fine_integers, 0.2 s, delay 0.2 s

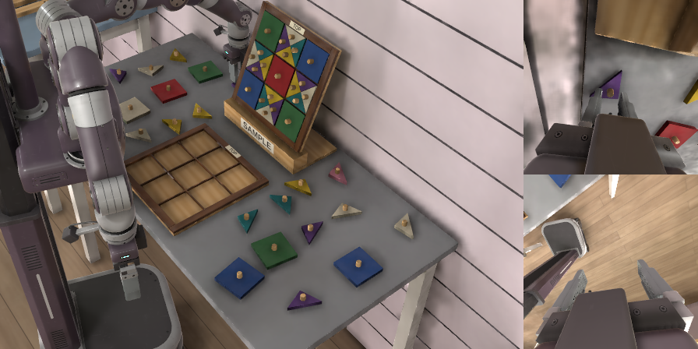R 69 -547 289, 0 0 -100, 0 -100 0, 94. L 582 339 44, -1 -1 -100, -94 -33 1, 32. Base. Camera 29 -1441 1389, 24 68 -69, 95 -33 1
6908,-54658,28864,-31400,-5,28,9400,58152,33883,4414,25512,-18093,-66,3173,0,0,0

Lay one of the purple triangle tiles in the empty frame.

6851,-54678,28849,-31405,-2,10,9400,58255,33906,2875,25560,-18122,-9,3173,-3,-1,1
